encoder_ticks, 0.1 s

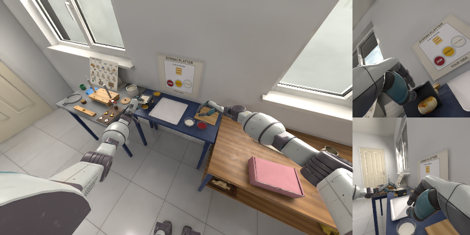R joints 60 37 -70 70 -33 37 123, 754 -47 171, -12 74 -67, 73 52 44, 5, tips 21 45 153, 30 70 155, 6 71 155. L joints 36 24 -5 44 -14 31 37, 882 484 83, 86 -6 -50, -50 4 -86, 9, tips 22 -42 153, 30 -72 155, 6 -70 154. Torso joints 555. Base. Head 11 48. Camera 124 14 803, 65 12 -75, 18 -98 0
2734,2465,1253,2840,1676,2467,3447,5,21,45,153,30,70,155,6,71,155,2461,2323,1994,2546,1890,2401,2469,9,22,-42,153,30,-72,155,6,-70,154,555,0,0,2048,2168,2598

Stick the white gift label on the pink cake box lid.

2773,2378,1242,2721,1670,2536,3426,6,21,45,153,30,71,155,6,71,155,2461,2323,1993,2547,1890,2401,2471,1,22,-46,153,30,-67,155,6,-66,154,555,0,0,2048,2168,2598
